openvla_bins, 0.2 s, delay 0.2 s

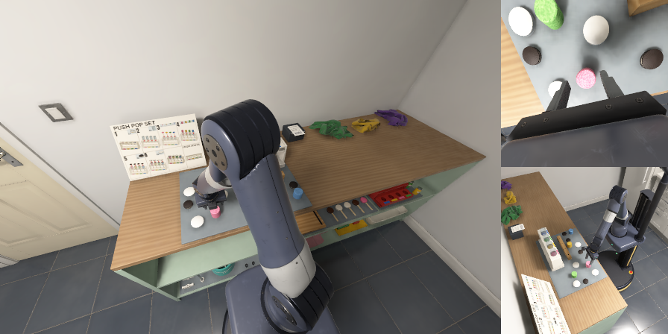R -161 164 754, -8 49 87, 96 -21 21, 59. Base. Head -17 46. Camera 743, 0 -70 -72

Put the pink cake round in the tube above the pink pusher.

128 128 128 128 128 128 137 128 128 128 128 128
